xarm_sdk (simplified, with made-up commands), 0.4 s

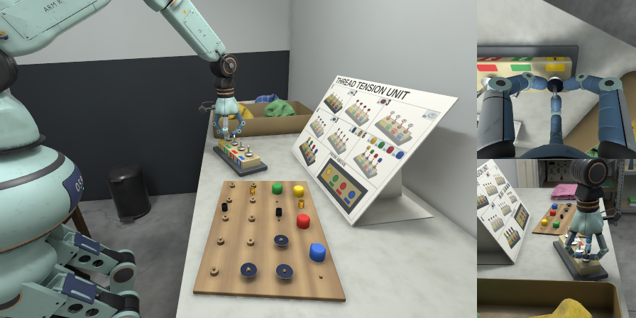R 550 90 822, 0 0 -100, 51 86 0, 27, tips 0 -24 132, 18 10 132, -18 10 132. Camera 237 -686 1118, 37 83 -43, 90 -43 -5
arm.set_servo_cartesian([550.3, 90.0, 822.5, -179.9, -0.2, 149.4])
arm.set_gripper_position(162)
arm.move_thumb(0.0, -23.7, 132.1)
arm.move_index(17.7, 9.6, 131.9)
arm.move_middle(-18.3, 9.8, 131.8)

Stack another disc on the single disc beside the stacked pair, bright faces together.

arm.set_servo_cartesian([545.8, 71.7, 857.8, -180.0, -0.1, 148.4])
arm.set_gripper_position(225)
arm.move_thumb(0.0, -26.8, 132.1)
arm.move_index(23.8, 13.8, 132.9)
arm.move_middle(-23.2, 12.9, 132.8)
